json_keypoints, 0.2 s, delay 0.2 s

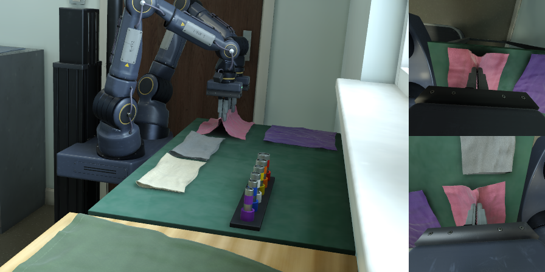R 381 -58 838, 0 1 -100, -100 0 0, 2. L 383 102 838, 0 0 -100, 100 0 0, 2. Base. Camera 677 -1730 1206, -20 95 -25, 97 22 6
{"right": {"points": [381.4, -59.0, 957.9, 392.5, -58.4, 837.9, 370.3, -58.4, 837.9]}, "left": {"points": [383.2, 101.7, 958.1, 394.2, 101.8, 838.1, 371.8, 101.8, 838.1]}, "base": [0.0, 0.0, 0.000]}

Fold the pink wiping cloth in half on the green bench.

{"right": {"points": [390.0, -59.5, 990.9, 399.3, -60.2, 870.9, 379.3, -60.0, 871.0]}, "left": {"points": [390.8, 100.7, 990.8, 402.6, 101.0, 870.8, 378.3, 101.1, 870.9]}, "base": [-0.1, -0.1, 0.000]}
